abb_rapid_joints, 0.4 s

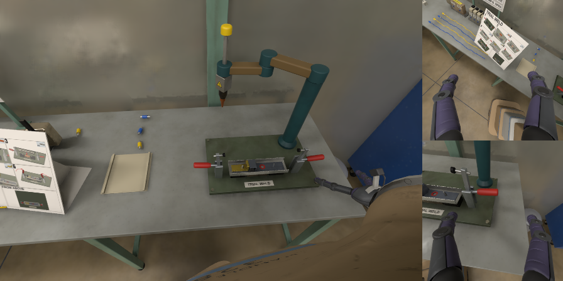R joints -47 6 54 106 -38 -2 119, 175 -565 975, 79 -25 -56, -30 -95 0, 126, tips 0 -75 146, 0 74 147. L joints 44 120 -10 140 -62 13 -115, 323 444 1352, 68 1 -73, 20 -96 18, 126, tips 0 75 146, 0 -74 147. Torso joints 692. Base. Head -28 50. Camera 77 -36 1557, 57 -30 -76, -47 -88 0
T_ROB_R: MoveAbsJ [-47.2,5.9,54.2,105.9,-37.7,-2.2,118.6], vmax, fine, tool0;
T_ROB_R: g_MoveTo 126.1;
T_ROB_R: Set_thumb [0.0,-74.7,146.2];
T_ROB_R: Set_index [0.0,74.3,146.9];
T_ROB_L: MoveAbsJ [44.3,120.3,-9.7,139.8,-61.7,13.3,-114.6], vmax, fine, tool0;
T_ROB_L: g_MoveTo 126.1;
T_ROB_L: Set_thumb [0.0,74.6,146.0];
T_ROB_L: Set_index [0.0,-74.1,146.5];
Set_torso [692.0];
Set_base [0.0,0.0,0.0];
Set_head [-28.0,49.9];

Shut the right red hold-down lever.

T_ROB_R: MoveAbsJ [-31.2,5.5,50.2,92.7,-21.4,-10.6,113.5], vmax, fine, tool0;
T_ROB_L: MoveAbsJ [44.4,120.3,-9.9,139.9,-61.7,13.1,-114.6], vmax, fine, tool0;
Set_base [0.1,0.0,0.0];
Set_head [-27.9,49.9];
